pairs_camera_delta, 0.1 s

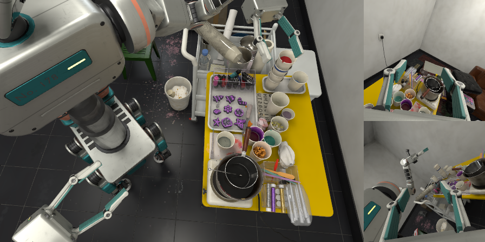R -168 138 476, 70 -63 34, 58 78 25, 79. L 268 -181 560, 26 95 -18, -95 22 -22, 88. Camera 871, -3 -42 -91

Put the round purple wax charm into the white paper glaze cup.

R: position x=+40 y=-6 z=+54 rotation rx=+8.0 ry=-8.3 rz=+1.9 grip=-21 | L: position x=-6 y=+19 z=+72 rotation rx=+8.8 ry=-5.1 rz=-2.9 grip=-16
